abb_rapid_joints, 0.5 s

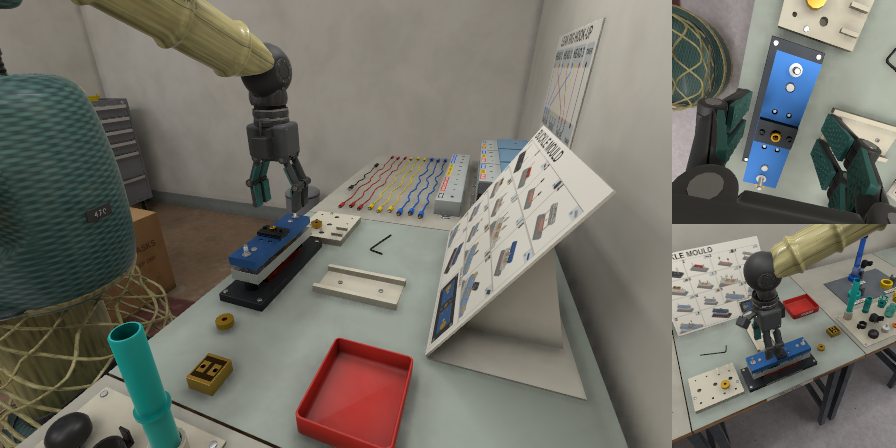R joints 135 20 57 110 -53 -65 -13, 622 46 145, 0 2 -100, 99 -12 0, 74. Torso joints 417. Camera 896 -526 372, -25 88 -41, 97 26 -2
MoveAbsJ [134.5,19.7,57.0,110.3,-52.6,-65.0,-13.0], vmax, fine, tool0;
g_MoveTo 74.3;
Set_torso [417.5];

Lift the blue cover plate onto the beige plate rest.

MoveAbsJ [133.7,22.0,53.6,114.0,-55.7,-62.0,-12.9], vmax, fine, tool0;
